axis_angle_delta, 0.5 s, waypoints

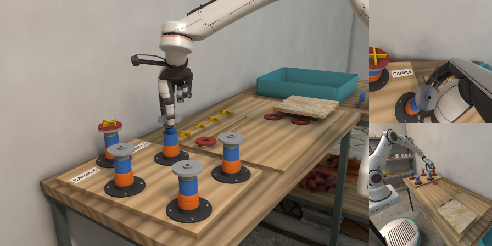R 744 118 982, 1 0 -100, 59 -81 0, 66, tips 21 20 177, 34 109 178, 9 107 178, -14 60 80, -31 59 73. Base. Camera 151 1050 1355, 47 -81 -34, -87 -49 -4

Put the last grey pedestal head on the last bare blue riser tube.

position: 0.2 0.0 -1.1; gripper: 5.1; thumb: 0.1 0.8 0.0; index: 0.0 -0.4 0.0; middle: 0.0 -0.4 -0.1; ring: 0.0 0.0 0.0; little: 0.1 0.0 0.0
base: 0.0 0.0 0.0
